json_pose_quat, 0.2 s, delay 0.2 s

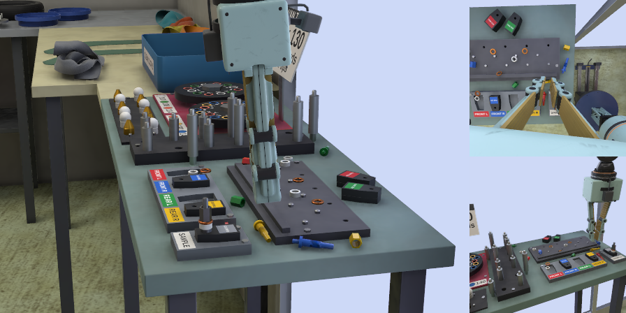R 531 -477 874, 0 -10 -100, -99 16 -2, 15. Camera -410 -229 1208, 93 -20 -29, -21 -98 0
{"arm": {"position": [0.531, -0.477, 0.874], "rotation": [0.031, 0.646, -0.762, 0.038], "gripper": 0.015}}

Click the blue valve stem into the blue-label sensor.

{"arm": {"position": [0.474, -0.538, 0.859], "rotation": [0.006, 0.583, -0.813, 0.007]}}
